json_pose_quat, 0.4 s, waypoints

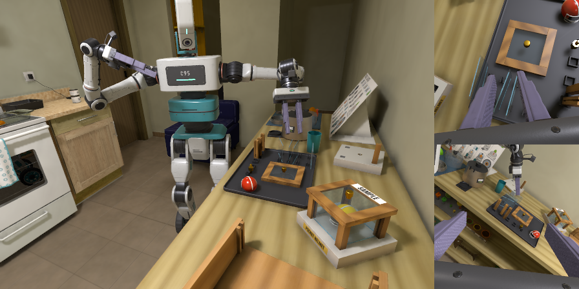R 372 -87 371, 0 92 -39, 94 14 33, 128. L 446 499 136, 52 8 -85, 13 -99 -1, 34. Base. Camera 1303 362 446, -90 -17 -39, -16 98 -6
{"right": {"position": [0.372, -0.087, 0.371], "rotation": [0.312, -0.475, -0.687, -0.453], "gripper": 0.128}, "left": {"position": [0.446, 0.499, 0.136], "rotation": [0.023, -0.960, -0.062, -0.273], "gripper": 0.034}, "base": [0.000, 0.000, 0.000]}

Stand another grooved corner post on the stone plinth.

{"left": {"position": [0.420, 0.371, 0.118], "rotation": [-0.042, -0.952, 0.149, -0.264]}}
